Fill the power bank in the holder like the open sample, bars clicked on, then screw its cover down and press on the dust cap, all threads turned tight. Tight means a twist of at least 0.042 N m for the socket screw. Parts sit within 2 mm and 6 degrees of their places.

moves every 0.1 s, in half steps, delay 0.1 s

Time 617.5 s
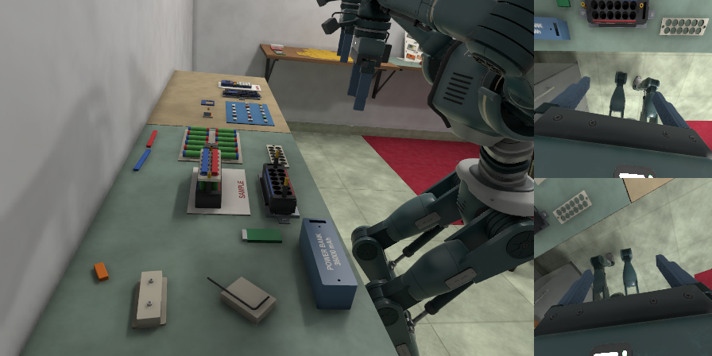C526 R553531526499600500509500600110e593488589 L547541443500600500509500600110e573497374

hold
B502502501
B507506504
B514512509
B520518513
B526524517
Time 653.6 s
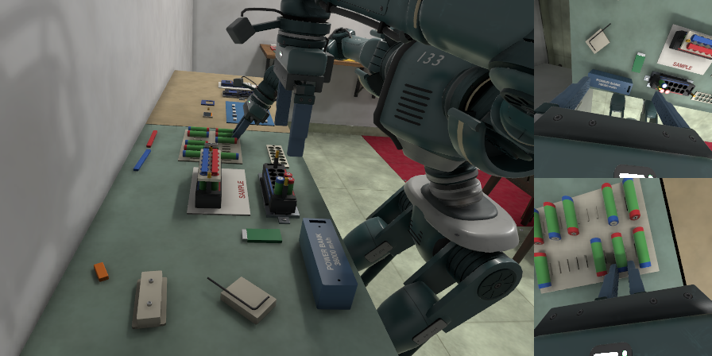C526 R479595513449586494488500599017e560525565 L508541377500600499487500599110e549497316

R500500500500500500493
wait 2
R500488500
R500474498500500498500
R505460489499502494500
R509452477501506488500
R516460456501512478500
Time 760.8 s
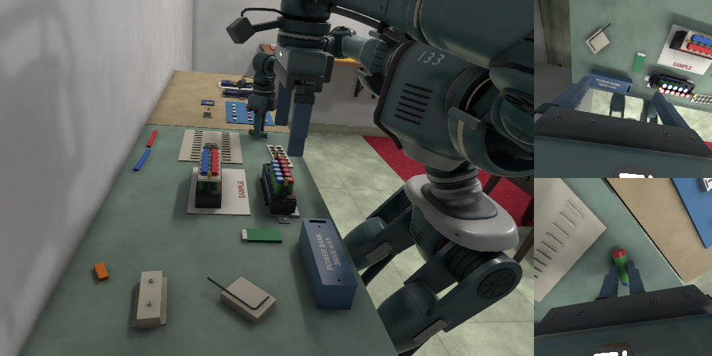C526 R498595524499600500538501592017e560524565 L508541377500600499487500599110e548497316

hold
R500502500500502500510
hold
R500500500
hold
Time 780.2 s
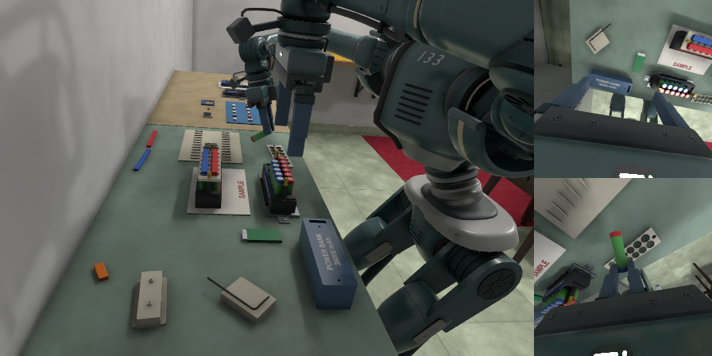C526 R506578485535593489531499595017e531519552 L508541377500600499487501599110e548497316

R505460378478494432500
R504460382480494432500
R502464398484494441500e438534394
R500472418488496452500e460532413
R498488442491498467500e475530437
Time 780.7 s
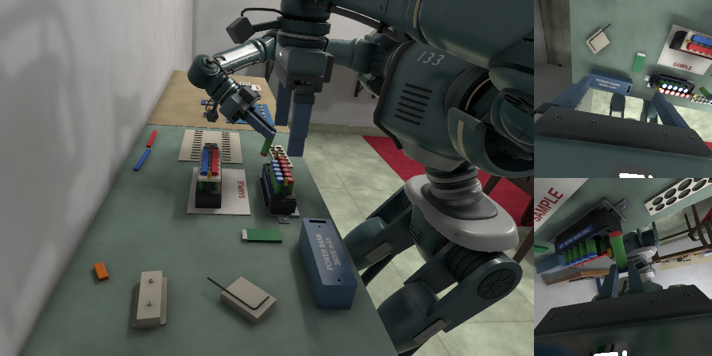C526 R507568453583552480524499597017e507527523 L508541377500600499487501599110e548497316

R500508465492498480500e487528458
R500520484496500489500
R499522494
R500516500
hold
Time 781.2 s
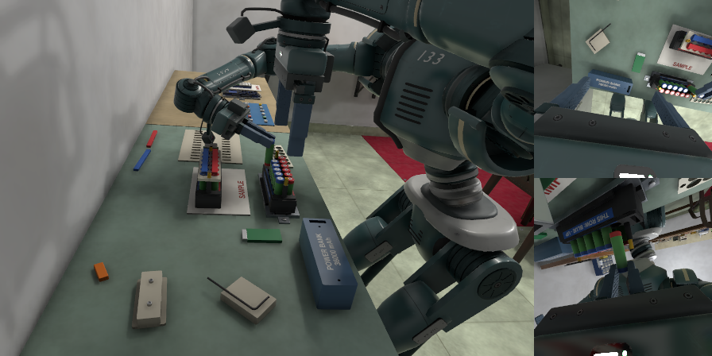C526 R506570444591534479523500597017e503534512 L508541377500600499487501599110e548497316

hold
R500500500
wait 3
R502500500
R504502499
R508502500
R510504502500498500500
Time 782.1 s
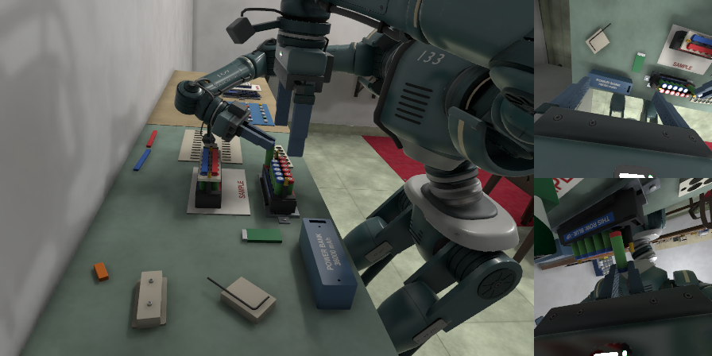C526 R507570444591535479523500597017e503534513 L508541377500600499487500599110e548497316

R508504502
R508506500
R506506499
R502508500
R500510500
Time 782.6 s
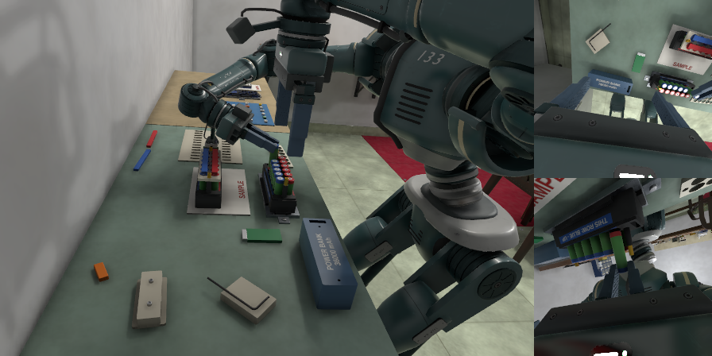C526 R509572444591535480522500598017e504535514 L508541377500600499487500599110e548497316

R500512500
R500510500
R500508500
R500508500
R500500500500500500500
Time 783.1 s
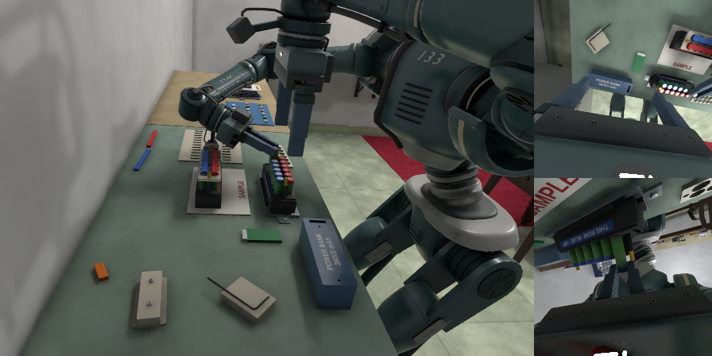C526 R509574445592534479522500598017e504536513 L508541377500600499487500599110e548497316

hold
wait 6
R500502500
R498502500500502502500
R498502502
hold
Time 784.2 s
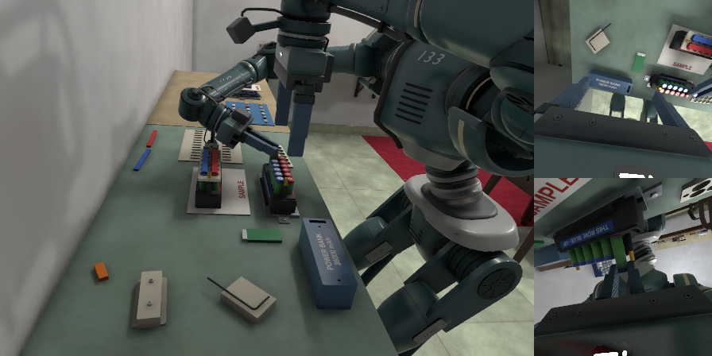C526 R509574445592534479522500598017e504536513 L508541377500600499487500599110e548497316

R498502500
hold
R500504498
hold
hold
R502504500
hold
R500504502
hold
R498504502
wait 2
R496504499
R498504498
hold
R500506498
R500506500
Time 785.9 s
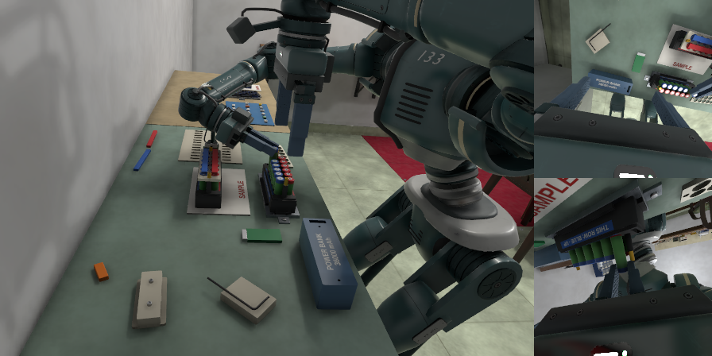C526 R509574445591534479522500597017e504536513 L508541377500600499487500599110e548497316

hold
R500508500
hold
R500508500500500502510
R500508500500500502505
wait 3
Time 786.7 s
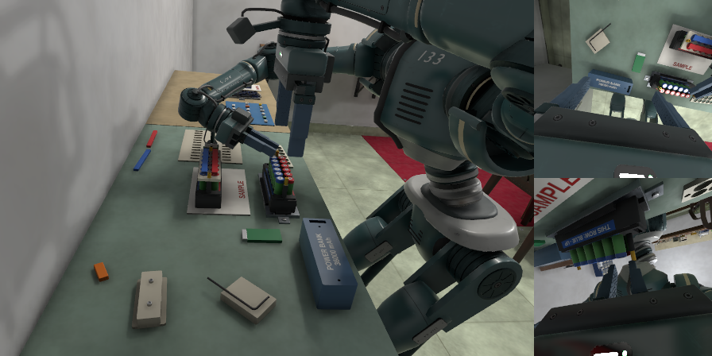C526 R509574444592534479522500597022e504536513 L508541377500600499487500599110e548497316

hold
hold
hold
hold
hold
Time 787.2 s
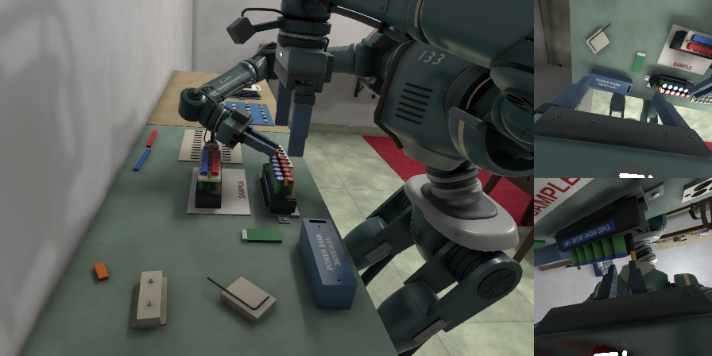C526 R509574444591534479523501597022e504536513 L508541377500600500487500599110e548497316

hold
R497498503
R493484505
R491458504
R496434501
R498424502e500462510
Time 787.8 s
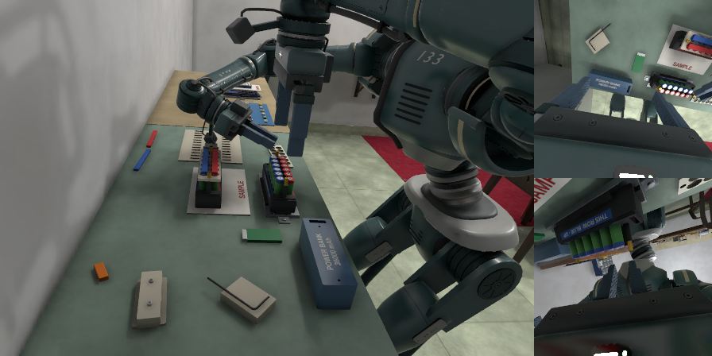C526 R508568445591535479523501597022e504534514 L508541377500600499487500599110e548497316

R498424502e497460505
R500446500e501472506
R502468498e498486500
R500484500
R500496500
